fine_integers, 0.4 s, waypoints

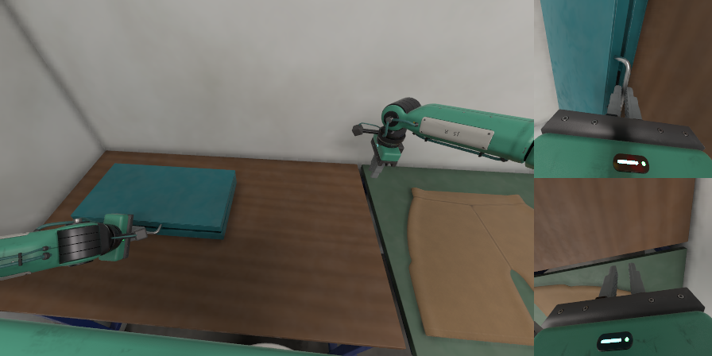R 686 -289 150, 0 0 -100, 100 -2 0, 20. L 444 415 74, 58 1 -81, -81 -1 -58, 8. Base. Head 5 47. Camera 136 9 683, 67 6 -74, 9 -100 0
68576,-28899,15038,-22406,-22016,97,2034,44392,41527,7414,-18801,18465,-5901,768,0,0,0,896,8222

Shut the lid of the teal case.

68527,-28921,15064,-22401,-22011,70,2034,43983,41441,6650,-18772,18575,-5835,20,-27,13,5,915,8226
